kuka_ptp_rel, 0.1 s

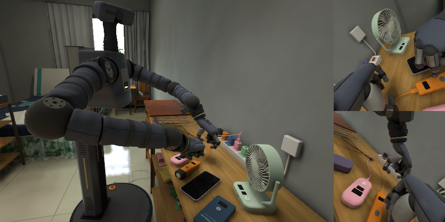R joints 15 76 -39 111 110 -26 -45, 459 -274 70, 15 29 -95, 67 68 31, 0, tips 21 44 80, 17 47 124, 6 43 75, -10 40 66, -21 34 61. L joints 69 -1 -87 76 44 -57 52, 537 -190 75, -4 -9 -99, -82 57 -2, 21, tips 17 -22 107, 17 -72 108, 6 -44 74, -10 -40 66, -22 -39 59. Torso joints 679. Base. Camera 377 -883 442, -4 96 -28, 100 5 3

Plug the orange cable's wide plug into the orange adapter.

L: PTP_REL {A1 -0.03, A2 0.08, A3 0.00, A4 0.29, A5 -0.12, A6 -0.14, A7 0.19}
